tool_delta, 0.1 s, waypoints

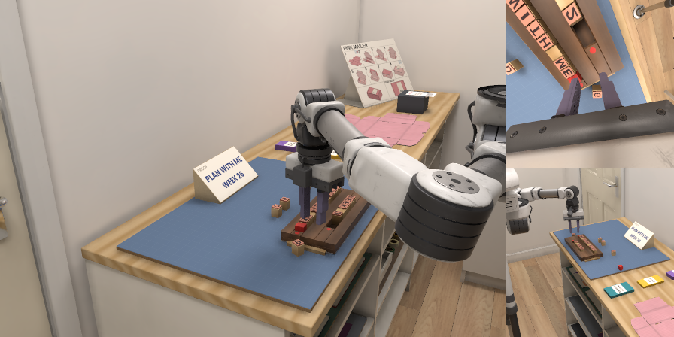R 113 423 826, 1 100 1, 69 0 -72, 31. Base. Camera 498, -1 36 93, 100 2 0

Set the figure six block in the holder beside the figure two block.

R451503511499499520500 B500500500
